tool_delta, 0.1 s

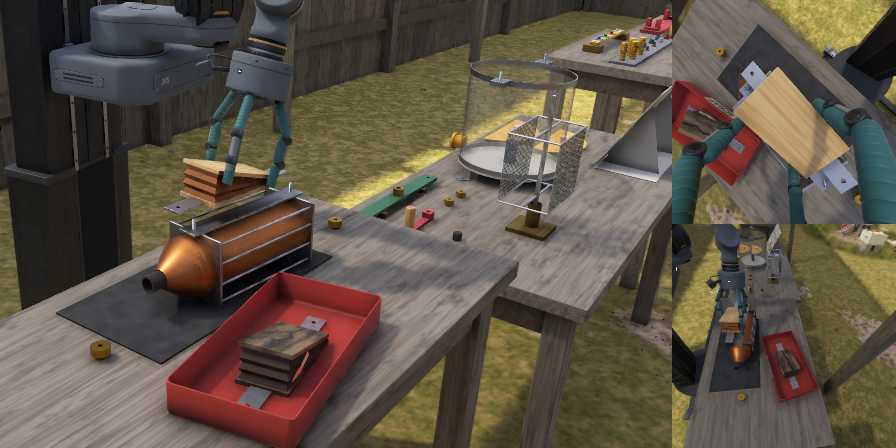R -135 463 1216, -19 95 -24, -80 -1 61, 110. Base. Camera 638, 3 40 91, 100 -6 0

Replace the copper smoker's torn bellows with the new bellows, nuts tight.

R500494500500500500491 B500500500
